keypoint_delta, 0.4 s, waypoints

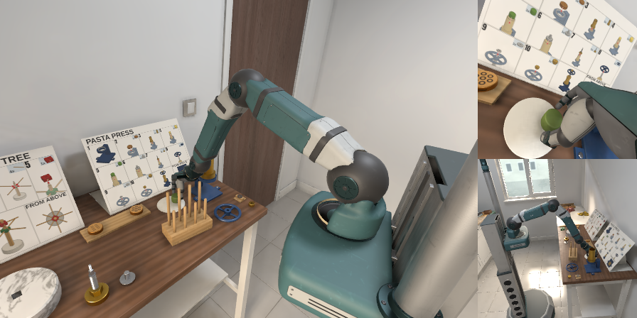R -210 636 878, -18 98 -10, -50 0 86, 35, tips 15 13 124, 15 81 125, 6 43 74. Base. Camera 1528, 4 45 89, 100 -8 0

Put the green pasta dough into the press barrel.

R500500500494500506503500493t500505500i500495500m500500500 B500500499
